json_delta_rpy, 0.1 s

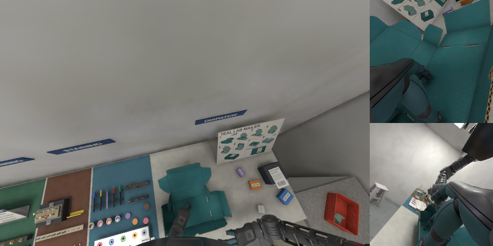R -46 -211 133, -16 65 -74, -17 72 67, 96, tips 15 -10 124, 24 104 125, 6 104 125, -10 40 66. L 28 -1 17, 0 0 -100, -89 45 -1, 81, tips 14 0 125, 23 -98 126, 6 -94 125, -10 -41 65. Base. Head 0 66. Camera 220 0 946, 41 0 -91, 0 -100 0

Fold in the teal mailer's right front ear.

{"right": {"position": {"x": 0.0, "y": 2.0, "z": -13.0}}, "left": {"grip": 0.91}}
